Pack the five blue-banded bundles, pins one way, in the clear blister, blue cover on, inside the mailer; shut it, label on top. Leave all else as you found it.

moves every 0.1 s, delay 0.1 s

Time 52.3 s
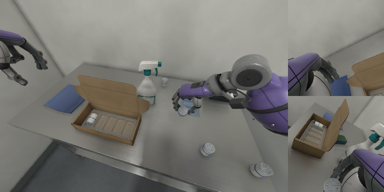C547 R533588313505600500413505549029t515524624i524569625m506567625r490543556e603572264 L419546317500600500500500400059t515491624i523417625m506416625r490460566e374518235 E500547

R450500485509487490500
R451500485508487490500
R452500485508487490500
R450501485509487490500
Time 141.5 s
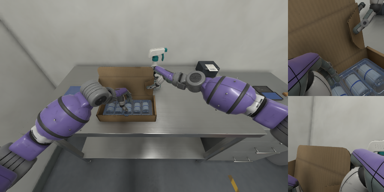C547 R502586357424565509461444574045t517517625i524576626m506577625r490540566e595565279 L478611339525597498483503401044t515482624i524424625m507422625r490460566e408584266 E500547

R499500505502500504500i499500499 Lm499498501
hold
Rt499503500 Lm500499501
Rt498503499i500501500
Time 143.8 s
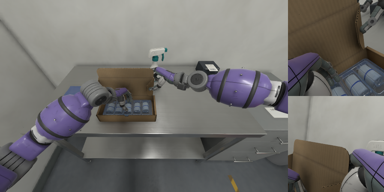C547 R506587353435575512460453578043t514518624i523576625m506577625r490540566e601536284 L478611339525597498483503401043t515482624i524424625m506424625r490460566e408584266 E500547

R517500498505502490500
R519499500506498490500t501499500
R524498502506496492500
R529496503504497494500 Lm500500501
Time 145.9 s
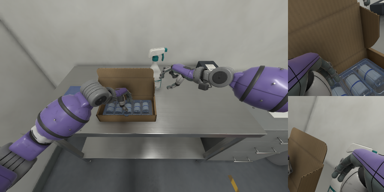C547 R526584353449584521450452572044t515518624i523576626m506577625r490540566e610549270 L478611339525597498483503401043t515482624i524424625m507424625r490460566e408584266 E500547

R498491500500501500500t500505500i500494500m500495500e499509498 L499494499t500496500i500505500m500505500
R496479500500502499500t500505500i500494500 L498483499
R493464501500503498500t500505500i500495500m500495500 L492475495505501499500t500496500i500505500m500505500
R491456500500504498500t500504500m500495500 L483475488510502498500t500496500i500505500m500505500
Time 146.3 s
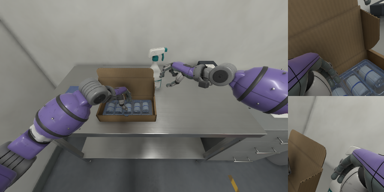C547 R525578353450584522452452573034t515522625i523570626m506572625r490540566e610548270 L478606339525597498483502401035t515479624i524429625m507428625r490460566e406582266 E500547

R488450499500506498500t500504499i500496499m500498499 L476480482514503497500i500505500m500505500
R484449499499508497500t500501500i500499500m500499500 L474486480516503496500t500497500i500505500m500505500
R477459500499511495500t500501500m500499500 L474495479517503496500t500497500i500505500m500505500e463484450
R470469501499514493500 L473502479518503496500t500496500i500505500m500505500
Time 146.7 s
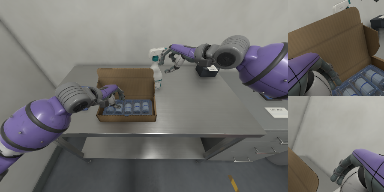C547 R519558354456586525457455578028t515525624i523567626m506569625r490540566e606542277 L468599332529594518480524405026t515475624i524435625m507434625r490460566e392578249 E500547

R467482501499516493500 L475510480516502496500t500496500i500505500m500505500
R466492500499517493500 L477514482515502496500t500496500i500505500m500505500
R467498500499517493500e459491533 L482514485512502497500t500496500i500505500m500505500
R465500500499517492500e455488532 L487512489509502498500t500496500i500505500m500505500
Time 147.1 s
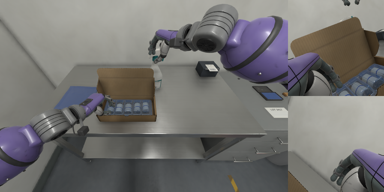C547 R506552354472590533472460587027t515526624i523568626m506568625r490540566e592539290 L458602325535586538479546414015t515471624i524441626m507440625r490460566e384573229 E500547

R465502501499517492500 L492507494505501499500t500496500i500506500m500505500
R466504501499517492500 Lt500496500i500506500m500505500
R468514500500516492500 Lt500496500m500505500
R471526500500514493500 Lt500496500
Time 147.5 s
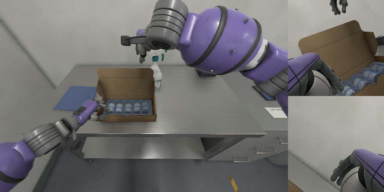C547 R493553354490593536490463592027t515526624i523568626m506568625r490540566e570536301 L456604323536583542478552417004t515466624i524448626m507447626r490460566e384573225 E500547

R479532500501511495500 Lt499496500
R490531500e482510503 Lt499495500
R497527500502502499500 Lt500495500
R500522500502500500500 Lt500495500
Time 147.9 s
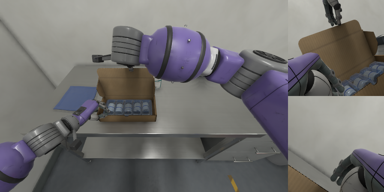C547 R486565355500593538500462593027t515526624i523568626m506568625r490540566e561540303 L456604323536583542478552417000t515461624i524449626m507449626r490460566e384573225 E500547

R500513500 Lt501496499i499503499m500503499
R500506500 Lt501490496i498506498m499506497r500500498
Lt501495498i499503499m499504498r500500497
Lt500497499m500502499r500500497
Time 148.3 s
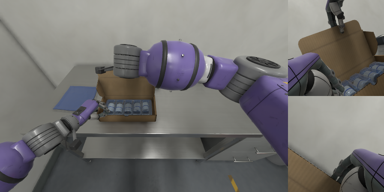C547 R486570355500592539500461592027t515526624i523568626m506568625r490540566e561542303 L456604323536583542478552417000t515458624i523450625m506450625r490460565e384572225 E500547

Rt500501500i500497499m500499500 Lr500500497
Rt500505500i500493499m500496500 L500504500r500499498
Ri500494500m500496500 L500507500
R500500500501500500500t500505500m500496500 L500509500
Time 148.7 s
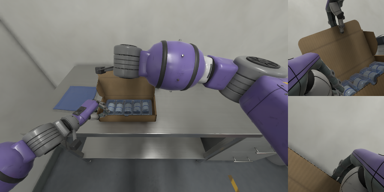C547 R486570355500592539500461592021t515529624i523563625m506565625r490540566e561542303 L456605323536583542478552417000t515459624i523450625m507450625r490459561e385573225 E500547

R500500500502500500500t500504500i500496500m500496500 L500509500
R500501500503500500500t500504500i500495500m500496500 L500509500
R500501499504500500500t500504500i500495500m500495500 L500510500t502486494i498507497m499507496
R500502499507500500500t500504500i500495500m500495500 L500510500t504472486i496515493m498515491r500500499
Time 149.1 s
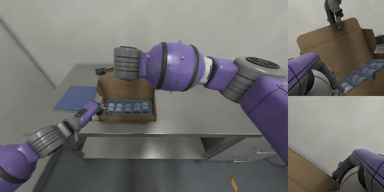C547 R486570355500591542500458591010t515534624i524558626m506560625r490540566e561543303 L456608323536583543478552418000t515456623i524449626m507449626r490459561e386575224 E500547

R500503500510500500500t500504500i500494500m500495500 Lt506464478i494521489m497520487r500499498
R501503500513500500500t500505500i500494500m500495500 Lt505468480i495521489m497519488r500499497
R501503499515500500500t499500500i500499499m500495500 Lt505475485i496520491m498517490
R500505499516500500500t500502499i499497498m500498500e500506499 Lt503480489i495517493m498515492r500499498
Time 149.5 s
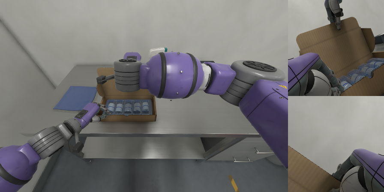C547 R486570355500583556500444583005t515535625i525556627m506554625r490540566e562546302 L456609323537583543478552418000t515451621i524450625m506450625r490458558e386575224 E500547

R500506499514500500500t501516494i497488495m500496497r500500499 Lt502485493i495513495m498513494r500500499
R500506499516500500500t503531486i495481493m499489492r500500497 Lt501489495i495510496m498511495r500500501
R500506499518500499500t506543476i493474488m498482488 Lr500501502
R501507499519500499500r500500497 Lt501491496i499509496m498507495
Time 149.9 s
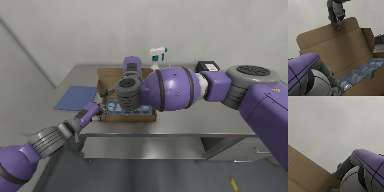C547 R485571354500568573500427568001t515537624i521555626m507552624r490540564e561549302 L456608323537583543478552418000t515453622i523449626m507450626r490458558e386575224 E500547

R501507500520500500500t507541477m498484490r500500497e494510498 Lt502486494i497513495m498512494
R501507501520500500500i495480490e492510498 Li496512495m498512494
R500507501521500500500r500500497e491511498 Lt502485493i495511495
R500508501521500500500e491517496 Lm496513493
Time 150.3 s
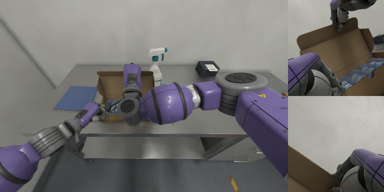C547 R486572354500546589500411546000t515538624i524551625m506551624r490540560e559554301 L456609323537583543478552418000t516452622i525451625m509450626r490458559e386575224 E500547

R501508501520500499500i494481491r500501497e493523493 Li495513494
R501509502520501499500e493526491
R501510502521501500500e491527490
R500509502517500499500t505540476r500501499e492523491
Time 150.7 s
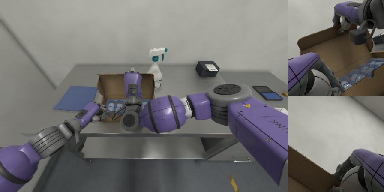C547 R486575354500520598500402520000t516538624i525551625m506551624r490541557e556564298 L456609323537583543478552418000t516452622i524449626m508450626r490458559e386575224 E500547

R500508502512500499500e495517492
R500506502
Rt505539477r500501499
hold
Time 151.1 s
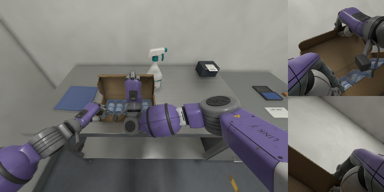C547 R486576354500506600500400506000t516540624i525551626m506552624r490542556e554568296 L456609323537583543478552418000t516452622i524449626m508450626r490458559e386575224 E500547

hold
R501505500499501499500t503525489i495488495m499489494
R501508498497501499500t500504498i499498499m500498499e503508496
R501511498494500499500t500499500i501500500m500501500e505511494
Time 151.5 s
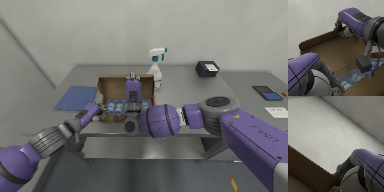C547 R486577353500508600500400508000t515540623i524553626m506554625r490543556e555569295 L456609323537583543478552418000t516452622i524449626m508450626r490458559e386575224 E500547

R501513499493500500500t500497500i501500499e505511493
R500514500492500500500t500495501i499499499m500499499e504510493
R500515500492500499500t500496500i498498498m500498498e504510493
R500515501491500499500t500492501i499504499m500502498r500499502e504510493
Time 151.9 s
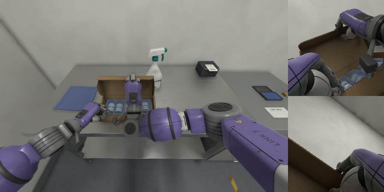C547 R486580352500517599500401517010t515537623i527562628m506562627r490543556e557573293 L456609323537583543478552418000t516452622i524449626m508450626r490458559e386575224 E500547

R500516501491500499500t500488501i497507497m500506497r500496505e504509494
R500515501493500500500t500491501i496505497m500504497r500498508
R500513501495500500500i496500496
R500509502i496495497m499495497r500499506
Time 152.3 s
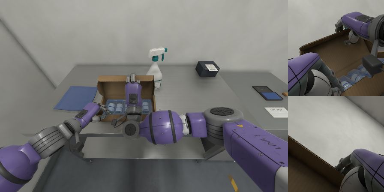C547 R486584351501525597500403525035t515527624i525577625m507577626r490540563e558575291 L456609323537583543478552418000t516452622i524449626m508450626r490458559e386575224 E500547

Ri497491497m499492497r500500507
Ri498488498m500489497r500501507
Ri499486498m500487497
Ri499484498m500485496r500501504
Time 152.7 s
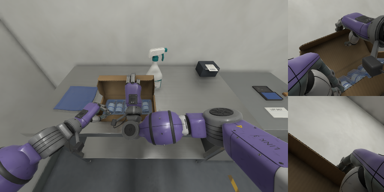C547 R486584351501525597500403525037t515526624i523578625m506578626r490540569e557576291 L456609323537583543478552418000t516452622i524449626m508450626r490458559e386575224 E500547

Ri499482498m500483496r500501501
Ri499480498m500481496
R501505502497499499500i499479497m500480495
R501495500494499499500i498479496m500481494r499501500
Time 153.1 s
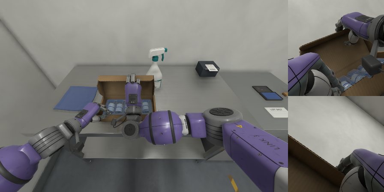C547 R486584351500525597500403525030t515526624i523571625m506571626r490540570e558575291 L456609323537583543478552418000t516452622i524449626m508450626r490458559e386575224 E500547

R501483499490500499500i498483496m499485495r500500497
R501479496485500500500i499488497
R500480491482500500500i500493498r500500498e507488506 L500503501
R500482488481500500500i500499500m500504502r500500498e504488506 L500496501
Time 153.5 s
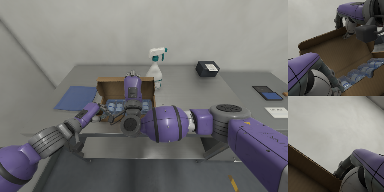C547 R486576348500542591500409542015t515526624i522556622m506557621r490541567e561571293 L456609323537583543478552418000t516452622i524449626m508450626r490458559e386575224 E500547

R500484487480500500500i500503501m501509504r500500499e501490505 L498488500499500501500
R499486490480500500500i501505502m501510504e498492505 L491477497497502501500t501487495i498510496m497508495
R499487492481500500500i501509502e496492505 L485473493495504502500t501486494m497508494
R499491496486500499500i501509502 L485477493494504503500t502485493i497510495m498509494
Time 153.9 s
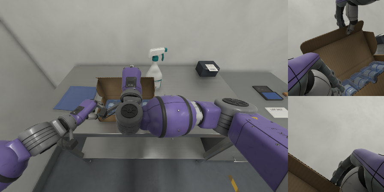C547 R486571343500566575500425566022t515526624i523561624m506567625r490541566e561568295 L452601321536585538475548416000t515452622i525450625m505451625r490458559e379563226 E500547

R500494499490500499500m500501500 L488481495495503502500t503483492i496511495m500511494
R500496501492500500500 L488484496496503502500t503482492m500511494
R499495501492500501500 L489484496496503502500t503482491i496511495m500511493e491460504
R499495500491500500500 L490482497495503502500t502485493i496510496m500510494r500499498e495473500
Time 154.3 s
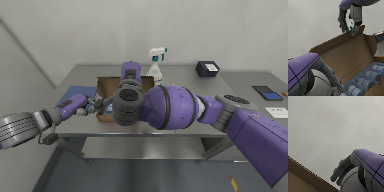C547 R485569343500576565500435576026t515526624i523567625m506568625r490541566e560566296 L447593319535588531470542414000t516451622i525451625m507451625r490458559e374544229 E500547

R499494500489500500500 L491476503494504503500t500497498i498504499m499504498
R499492501486500500500e493487507 L492467510493506504500t499504500i499501500m498500500r500499497
R496491507483501500500e490481509 L498461518492508504500t499507501i499499500m498498501r499500500
R491490514482501500500 L503459525491509504500t500504500i499500500m499499500r500501503
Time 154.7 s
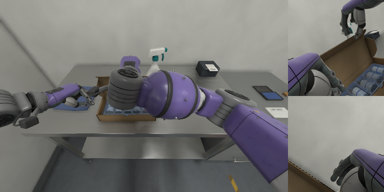C547 R485566343500587549500451587026t515526624i523567625m506568625r490541566e556561299 L444581322532593519461531413000t515454622i525450626m505450625r490457556e373533234 E500547

R487490518481500500500 L505461528492508504500i499500500
R485491520480500500500e479474510 L506463527493507504500
R486492519481500500500e484465511 L505471521494506503500
R488493518481500500500e486463509 L504478516495505502500
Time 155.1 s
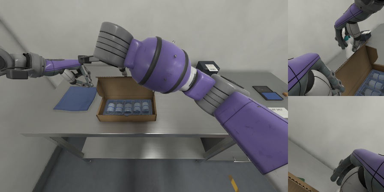C547 R479563350501597523500477597026t515526624i523567625m506568625r490541566e548550303 L446566332528596506450520416000t515455621i525450626m505450625r490458560e378513249 E500547

R492499517481500500500e488468506 L502486510497503501500
R496506514482500501500e491476503 Li501500500
R500510511484500501500e493486501 Lt500502500
R501509508488500501500e492493501
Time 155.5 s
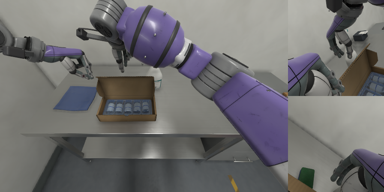C547 R477565355500600496500504600026t515526624i523567625m506568625r490541566e543540304 L447563335527596503448517417000t515455621i525450626m505450625r490458560e380510252 E500547

R500506505492500500500
L500500500m499499501
Lt500502501
hold
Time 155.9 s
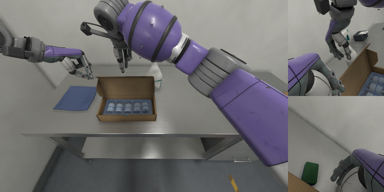C547 R477566356500599489500511599026t515526624i523567625m506568625r490541566e541539304 L447563335527596503448517416000t515455621i526450626m504450626r490458560e380510252 E500547

hold
hold
R500510498498499500500
R499519494496499500500 Lm501500499
R499520485496499500500 Li499500500
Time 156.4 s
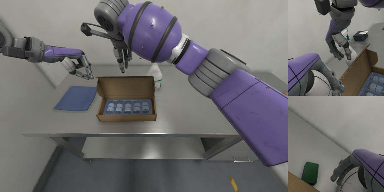C547 R477569355500599487500513599026t515526624i523567625m506568625r490541566e541541304 L447563335527596503448517416000t515456621i526450626m504450626r490458560e380510252 E500547

R499514476499500500500e512509499 L501501502m501501500
R501513472503500500500t500499500e518505500 L506505510499501501500m500501500
R501515472506500500500e517508499 L512510521497503502500
R501516473508500500500e514512498 L518516532496504504500t501500501
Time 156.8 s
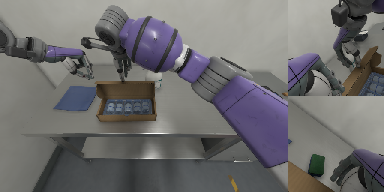C547 R477575346500599489499511599024t516528624i523567625m506568625r490541566e547545304 L448564338526597502447516417000t515456621i525450626m505450626r490458560e383508258 E500547

R500516474509500500500t499497501e512508498 L523520540495505504500
R500515477510500500500t499496501e511502499 L525522542495506504500t501500500
R500515481510500500500e508502499 L526526541496506503500i500501500
R500514484510500500500t499496500 L527534532497504502500t501500500
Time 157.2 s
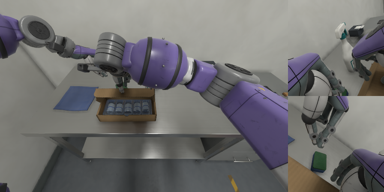C547 R476581336500600503499497600025t515527624i523567625m506568625r490541566e552547303 L458573353520598492439506421000t515456622i525449626m505450626r490458560e398510280 E500547

R500513487510500500500t499496500 L525541521499502502500
R500513488510500500500 L524547513500500501500m501501499
R500513488510500500500 L522549509
R500512490510500499500 L516544505
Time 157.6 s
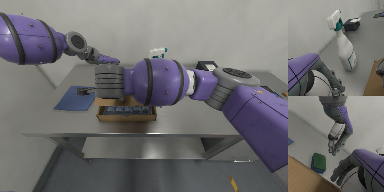C547 R477586331499598518499482598027t515525624i523567625m506568625r490541566e552551302 L468591362518598489437503422000t515456622i525449626m505450625r490458560e408520291 E500547

R500512491510500499500t499498501 L510538502m500502499
R500511493510500500500t499499501 L505533500
R500510494508500500500 L502529499
R500506497505500500500 L500520497
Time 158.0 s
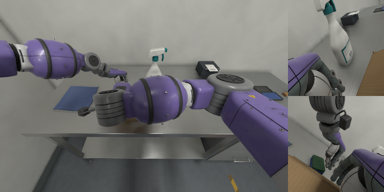C547 R477591327500595531499469595029t515524625i523567625m506568625r490541566e552554302 L472606362518598489437503422000t516456622i525449626m506450625r490458560e412528294 E500547

Rt499501500 L500512495
L500504493
Rt500501500 L500501493
L499500495
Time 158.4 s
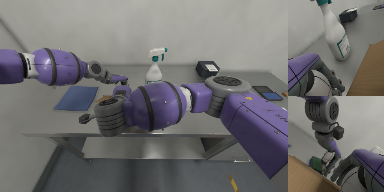C547 R477591327499594534499466594028t515524625i523567625m506568625r490541566e552555301 L473610360518598490437503422000t516456622i525449626m506450625r490458560e411529294 E500547

Rt500502499
L500500500i499502499
hold
hold
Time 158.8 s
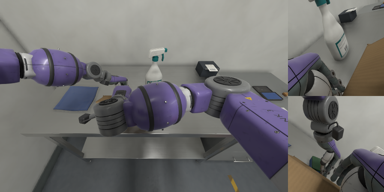C547 R477591327500594534499466594027t515525624i523567625m506568625r490541566e551555301 L472611359518598490437503422000t515456622i525450626m506450625r490458560e410528294 E500547

R500503504503500500500t500502500
R500506507507500500500e499499501
R500509509509500500500 Lt501494498i498504498m500504498r500501501
R500509509509500500500 Lt502484494i497509496m499509495
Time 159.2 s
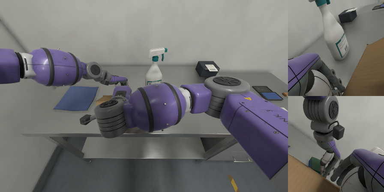C547 R477592328500592539499461592029t515524625i523567625m506568625r490541566e551554302 L472610359518598490437504422000t515456622i525450625m506450625r490458560e410528294 E500547

R500509508509500500500t501504499 Lt503483493i496513495m499513494r500499498
R500508506509500500500t501505499 Lt503481491i495515494m499515493r500499497
R501509504510500500500 Lt503478489i493517493m499515492
R501509502510500500500t502507499 Lt502474486i491517492m497516490r500499498
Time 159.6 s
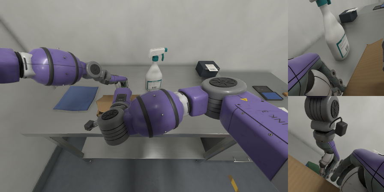C547 R476595331499587550499450587030t514523624i523567625m506568625r490541566e550556301 L472610360518598490438504422000t517452621i527451625m507453625r490458558e410528294 E500547

R500510500510500500500
R500510499510500500500t502506500 Lt503478489i495517492m498512492
R500511499509501500500 Lt502483492i496514494m498509494r500501501
R500512499509501500500t503506500 Lt501489495i497512495m499507496r500501502
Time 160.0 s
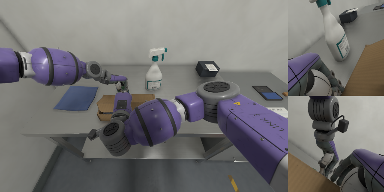C547 R477598330499579561499439579027t514526624i523567625m506568625r490541566e548560300 L472610360518598490438504422000t516452622i524449626m506454625r490457557e410528294 E500547

R500512498510500500500t503505500e496515493 Lt500494498i497509497m499505498
R500511498510500500500t503504500e498517492 L501503497499501500500t498499500i496506498m498503499r500501503
R500510499509500500500e498516492 Lt499499500r500501503
R500509500508500500500t503502500e498514494 Lr500501503
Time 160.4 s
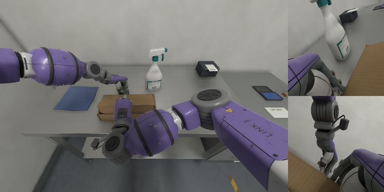C547 R477602328500571570499430571024t515528624i523567625m506568625r490541566e547566297 L472610360519598490437504422000t516453622i525449626m506453625r490459560e410528294 E500547

R500506501t503501500 Lm500503498
hold
Rt503500500 Lr500500501
hold
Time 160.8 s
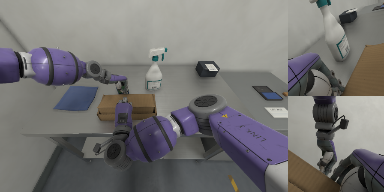C547 R477603328500568574499426568024t515528624i523567625m506568625r490541566e546568296 L472609360519598490437504422000t516453623i524449626m506453625r490459562e410528294 E500547

Rt503498500i500502500m500502500
R499500503497500500500t503497500e505505497
R499499502493500500500e510509495
R500499502491499500500t503499501e512510494
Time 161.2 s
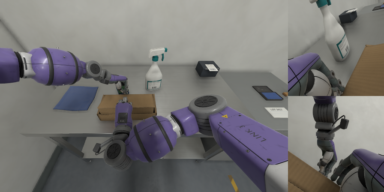C547 R477603328500570571499429570030t516524624i523569625m506569625r490541566e548570295 L472610360519598490437504422000t516453623i524449626m506453625r490459563e410528294 E500547

R500498501490499501500e511509494
R500498500490499500500
R500498499490499500500t500501500
R500498500490500500500t499501500 Lt500498499i498508497
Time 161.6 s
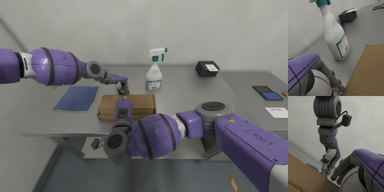C547 R477603327499580560498440580031t517523625i523569625m506570625r490541566e552572294 L472610359518598490437504422000t516453623i524449626m506453625r490459563e410529294 E500547

R500499499489500500500 Lt500496499m500504498
R500500498489500500500t498500499 Lt500495498i497508497r500500499
R500500498490500500500 Lt500494498i497508497m499505497
R500501499490500500500 Lt500493497i496509497m499505497r500500498
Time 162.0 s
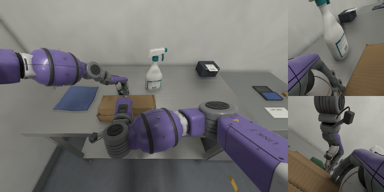C547 R477603326499588547498453588031t516524625i523570626m507571625r490541566e553571294 L472611359518598489437503422000t516453623i525449626m506453625r490459562e410529294 E500547

R500503499489500499500 Lt500492496i496510496m499506496
R500504498489500499500e501497502 Lt501491496i496510496
R500505498489500500500e501493504 Lt501489495m500506496
R500505499490500500500m500497500e501494504 Lt501492497i497508497m500505497r500499498
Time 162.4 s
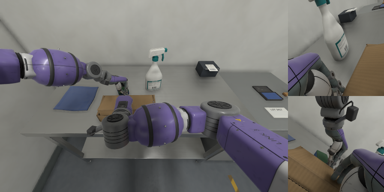C547 R477604325500594533498467594033t515524624i523570626m507572626r490541566e553570295 L472611359518598489437503422000t515453622i524451625m505454624r490459561e410529294 E500547

R500505499492500500500m499496500 Lt499504501i500499500m500496501
R500506499493500500500 Lt498505501i500498500m499495501r500500501
R500506499495500500500m500495499 Lr500501504
R501507499496500500500m500495499 Lt499503500m499497501
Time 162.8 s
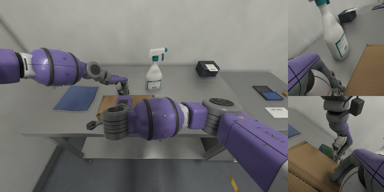C547 R477606325499597523498477597032t515524624i523570625m506572626r490541566e553570295 L472610359518598489437503422000t515454622i525450626m505452624r490459560e410528294 E500547

R500508499496500500500 Lt499502500i500500499r500500501
R500509500496500500500m500496499 Lr500500499
R500509500
R501506500 Li501499500r500500499
